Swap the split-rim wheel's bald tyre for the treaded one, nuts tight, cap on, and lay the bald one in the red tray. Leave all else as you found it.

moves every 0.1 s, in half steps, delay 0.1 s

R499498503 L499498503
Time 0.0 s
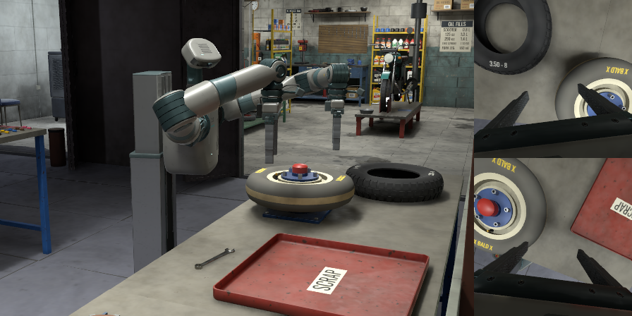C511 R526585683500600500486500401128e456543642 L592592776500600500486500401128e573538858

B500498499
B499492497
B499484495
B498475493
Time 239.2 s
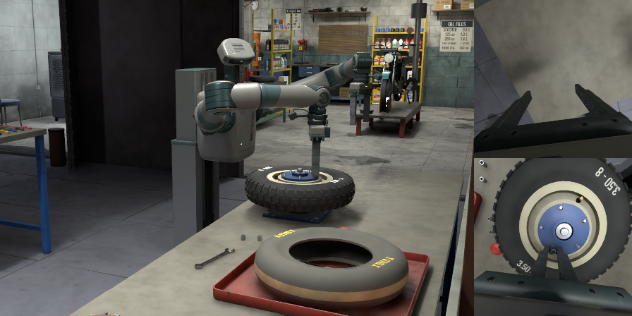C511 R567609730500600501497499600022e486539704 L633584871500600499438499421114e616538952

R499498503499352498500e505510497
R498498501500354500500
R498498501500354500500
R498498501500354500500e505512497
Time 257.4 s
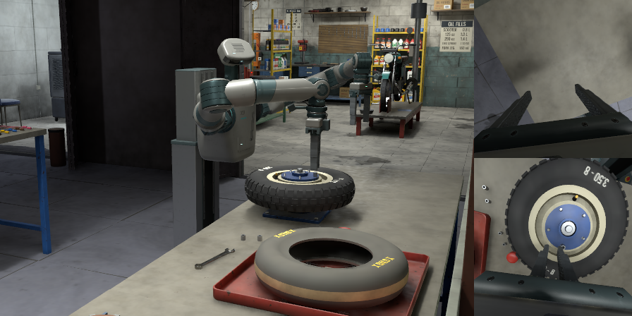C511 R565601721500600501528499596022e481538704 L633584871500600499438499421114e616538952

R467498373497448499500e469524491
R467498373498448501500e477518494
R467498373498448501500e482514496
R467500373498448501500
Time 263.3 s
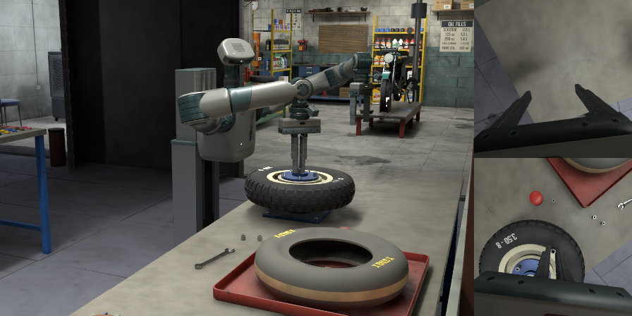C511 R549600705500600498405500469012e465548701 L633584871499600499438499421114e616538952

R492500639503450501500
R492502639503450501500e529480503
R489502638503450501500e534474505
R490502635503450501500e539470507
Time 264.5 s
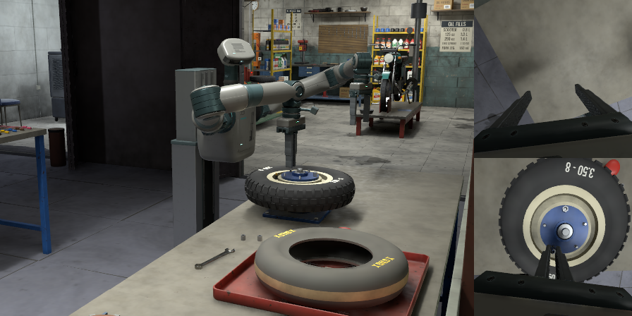C511 R547605748500600500445500417012e476543702 L633584871500600499438499421114e616538952

hold
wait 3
R498500501
R497500499
hold
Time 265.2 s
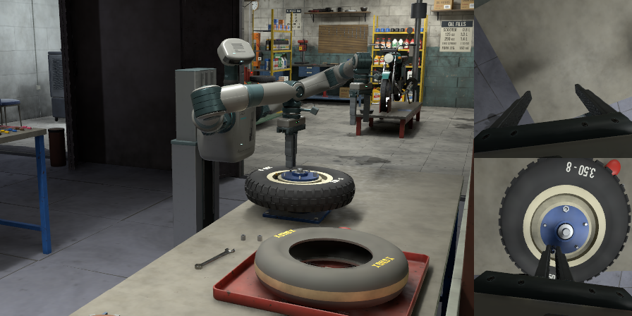C511 R547606748500600499445500417012e476543702 L633584871500600499438499421114e616538952

hold
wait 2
R499500503
R501502502
R501504502
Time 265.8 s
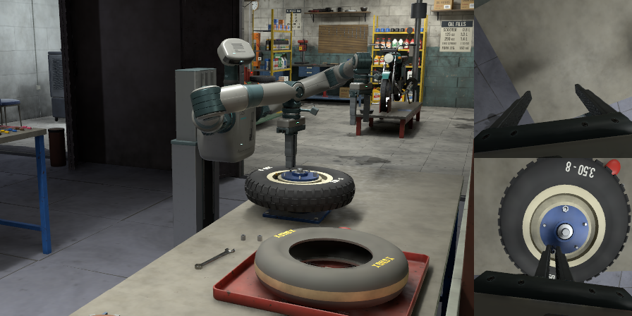C511 R547606748500600499445500417012e476543702 L633584871500600499438499421114e616538952

R499508503
R498512501
R498512501
R498508501
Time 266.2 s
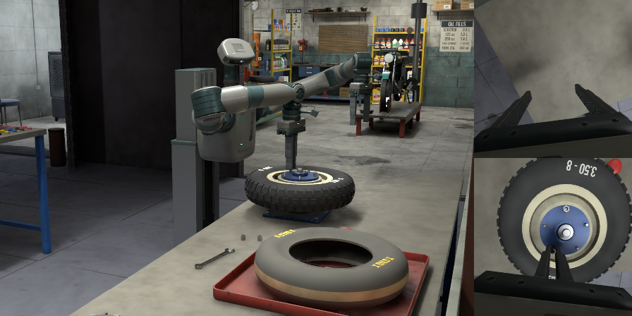C511 R547608748500600499445500417012e476544702 L633584871500600499438499421114e616538952

R498504501502508499500
R499500503502546499500e501494502
R499500503500590500500
R499500503500626500500
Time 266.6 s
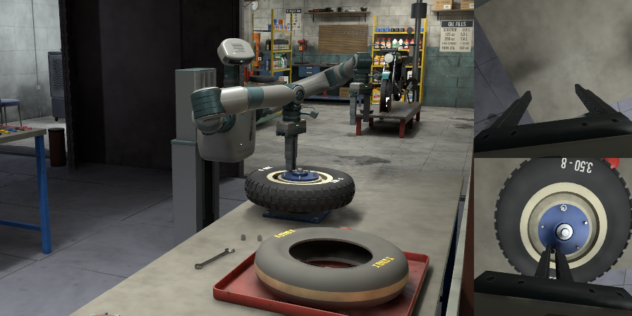C511 R547608748500600500436500424012e476544702 L633584871500600499438499421114e616538952

R499500503502642499500e500486504
R499500503502648499500
R499500503500652500500
R499500503500652500500e499486503
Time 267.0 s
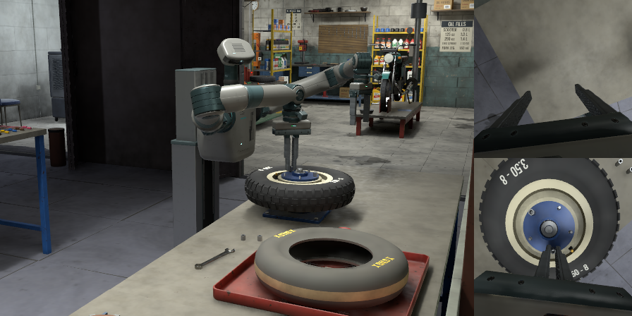C511 R547608748500600500401500489012e476542702 L633584871500600499438499421114e616538952

R499500503499652498500
R501500502499652498500e500484504
R501500502499652498500
R501500502501652497500e501484506
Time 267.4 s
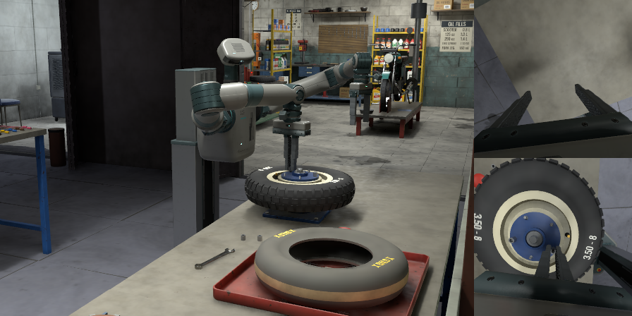C511 R547608748500600500424500566012e475540703 L633584871500600499438499421114e616538952

R501500502501652497500
R501500502501652497500e498482505
R501500502499652498500
R501500502499652498500
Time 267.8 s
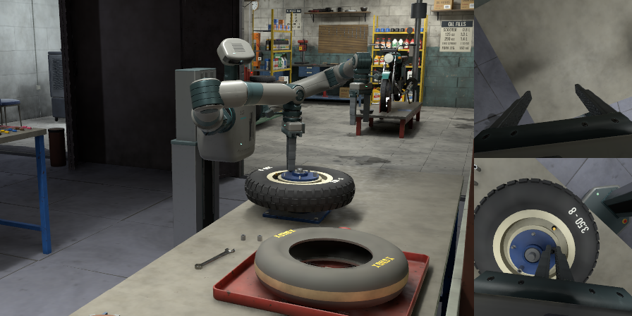C511 R547608748500600500497500600012e475538703 L633584871500600499438499421114e616538952

R501500502499652498500e501482506
R501500502499652498500
R501500502499652498500e499478507
R500500500499652498500
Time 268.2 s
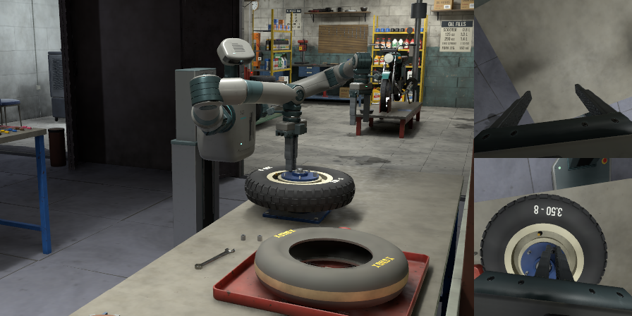C511 R547609748500600500564500577012e475535704 L633584871500600499438499421114e617538952

R498500501500652500500e499478507
R498500501500652500500
R499500503500644500500
R499500503500606500500
